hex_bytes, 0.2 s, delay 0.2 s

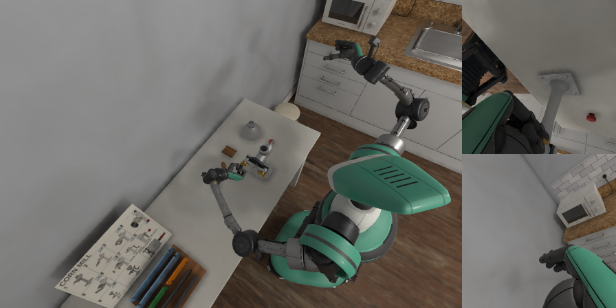R 362 632 850, -79 27 55, 58 2 82, 96, tips 15 -12 123, 21 106 124, 4 106 125, -13 107 122, -28 104 102. L -41 1067 567, 55 14 83, -48 -76 44, 0, tips 21 -44 80, 19 -46 124, 6 -44 75, -10 -40 66, -22 -39 59. Base. Camera 1257, -8 86 51, 100 9 0

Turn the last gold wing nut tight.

800800800800800800000800800800800800800800800800800800800800800800800800800800800800FFF800800800800800800800800800800800800800800800800800800
